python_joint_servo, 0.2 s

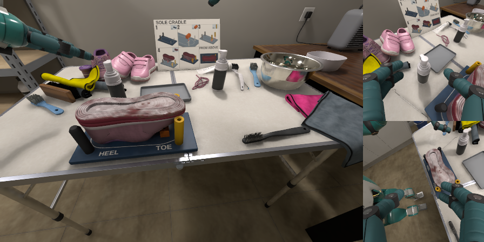R joints 101 75 -75 117 -55 55 -105, 411 -68 317, -9 62 -78, 93 -23 -29, 66, tips 0 -45 146, 12 40 147, -12 36 147. L joints 34 48 -9 108 -117 53 -102, 582 211 194, 65 -54 -54, -64 -77 0, 74, tips 0 46 145, 12 -45 147, -12 -45 146. Torso joints 446. Base. Head -6 41. Camera 189 -9 294, 75 -8 -66, -10 -99 0
right.servo_j([1.770, 1.310, -1.307, 2.041, -0.963, 0.961, -1.830])
right.gripper.move(0.066)
right.move_thumb(0.000, -0.045, 0.146)
right.move_index(0.012, 0.040, 0.147)
right.move_middle(-0.012, 0.036, 0.147)
left.servo_j([0.591, 0.839, -0.154, 1.877, -2.037, 0.931, -1.775])
left.gripper.move(0.074)
left.move_thumb(0.000, 0.046, 0.145)
left.move_index(0.012, -0.045, 0.147)
left.move_middle(-0.012, -0.045, 0.146)
torso.move(0.446)
base.move(0.000, 0.000, 0.000)
head.move(-0.104, 0.721)

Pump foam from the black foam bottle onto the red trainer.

right.servo_j([1.772, 1.311, -1.306, 2.042, -0.963, 0.962, -1.829])
right.gripper.move(0.057)
right.move_thumb(0.000, -0.040, 0.146)
right.move_index(0.012, 0.034, 0.147)
right.move_middle(-0.012, 0.031, 0.147)
left.servo_j([0.584, 0.809, -0.156, 1.856, -2.051, 0.922, -1.803])
left.gripper.move(0.075)
left.move_thumb(0.000, 0.047, 0.145)
